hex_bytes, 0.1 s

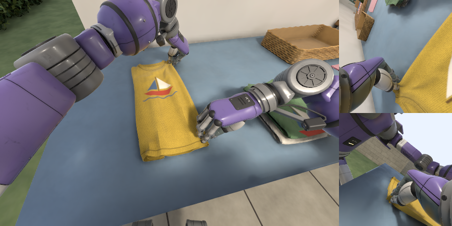R 93 300 155, -40 91 -9, -89 -41 -20, 0, tips 15 39 125, 21 51 126, 7 50 126, -13 48 122. L 12 299 513, -33 88 34, -94 -27 -22, 0, tips 12 -40 125, 22 -51 126, 3 -49 125, -13 -47 121. Base. Head 0 52. Camera 326, 0 79 62, 100 0 0

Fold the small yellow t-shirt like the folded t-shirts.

7FC8007F680E803800C3D7EE6DD8388068DB80F7FF8A58107FF8A68017F97FA7FA80D8047FBC9D7F591483780A7248167F875A81080577F801800800800800800
